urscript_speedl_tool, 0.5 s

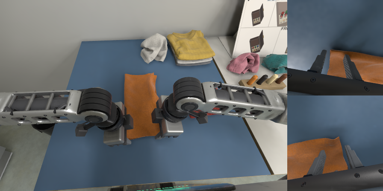R 47 455 183, -24 97 2, 8 4 -100, 49. L -55 459 165, 22 97 5, -7 -4 100, 44. Base. Head -5 55. Camera 545, 0 82 57, 100 0 0

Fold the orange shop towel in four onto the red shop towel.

speedl(in_tool([0.004, 0.004, 0.026, 0.00, 0.00, 0.00]), a=5) # right
rq_move(141) # right
speedl(in_tool([0.005, -0.001, 0.021, 0.00, 0.00, 0.00]), a=5) # left
rq_move(153) # left
set_base([0.000, 0.000, 0.000])
set_head([0.00, 0.00])
